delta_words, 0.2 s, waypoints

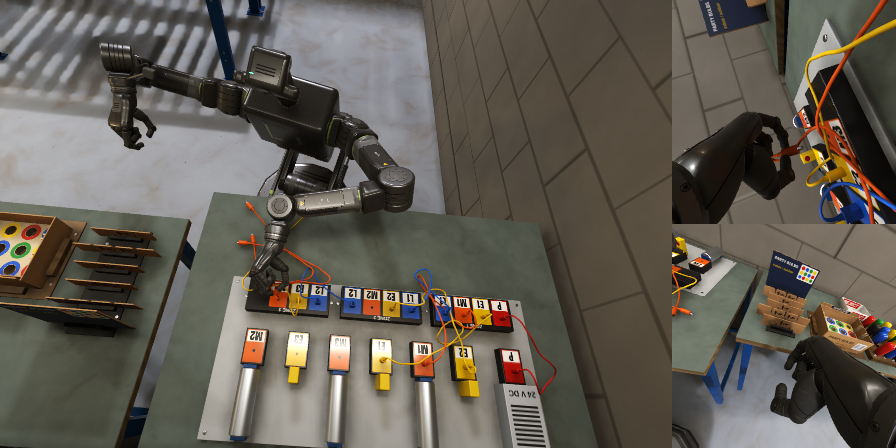R -496 757 655, 24 97 -9, -33 0 -94, 12, tips 18 27 106, 17 66 108, 7 43 74, -10 40 66, -21 39 59. L -86 812 224, 47 41 -78, 86 0 51, 1, tips 18 -34 106, 24 -56 108, 7 -45 63, -10 -43 56, -22 -42 51. Base. Camera 1742, 7 88 47, 100 -8 0

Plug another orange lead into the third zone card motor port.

R right 0 tipaway 0 open 1t500500500i500500500m500500500r500500500l500500499 L right 1 down 19 near 5 cw 1 tipright 3 close 1t503489494i497510493m500500500r500500500l500500500 B500500500
